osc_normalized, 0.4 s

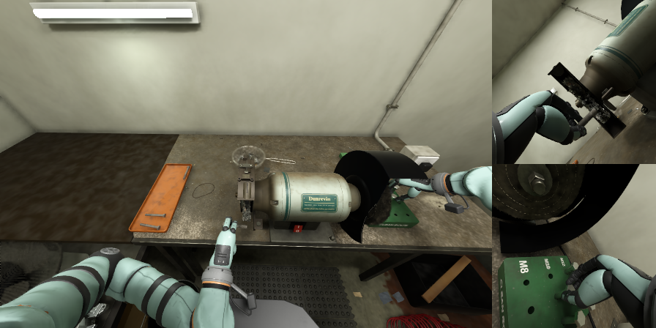R 455 -496 84, 5 0 -100, 85 52 4, 10, tips 13 28 105, 18 50 105, 3 52 106. L 318 46 113, 83 -5 -56, -56 3 -83, 5, tips 13 -29 104, 18 -46 105, 4 -46 105. Base. Head 2 40. Camera 102 2 551, 73 2 -68, 3 -100 0

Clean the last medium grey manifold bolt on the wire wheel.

[0.000, 0.000, 0.000, 0.000, 0.000, 0.000, 1.00, 0.000, 0.000, 0.000, 0.000, 0.000, 0.000, 0.000, 0.000, 0.000, 0.013, -0.026, 0.009, -0.004, -0.004, 0.008, 1.00, 0.000, 0.000, 0.000, 0.000, 0.000, 0.000, 0.000, 0.000, 0.000, 0.000, 0.000, 0.000, 0.000, 0.000]
